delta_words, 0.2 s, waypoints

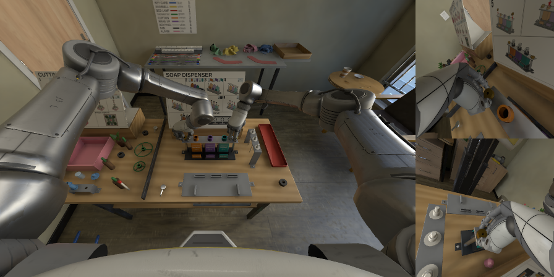R 144 549 469, 1 100 0, -58 1 -81, 17, tips 16 33 134, 27 68 135, 6 64 134, -11 45 63. L -119 551 459, -1 100 -1, 96 0 -29, 12, tips 16 -36 133, 26 -71 136, 6 -57 131, -11 -46 61. Base. Head 0 50. Camera 689, 0 77 64, 100 0 0

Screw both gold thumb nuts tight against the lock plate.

R right 2 down 1 cw 15 tipleft 1 close 14t503534485i496483494m500488495r500501498 L right 1 up 2 away 8 tipaway 0 close 12t503471487i497520493m500504497r500501500 B500500500 E500500
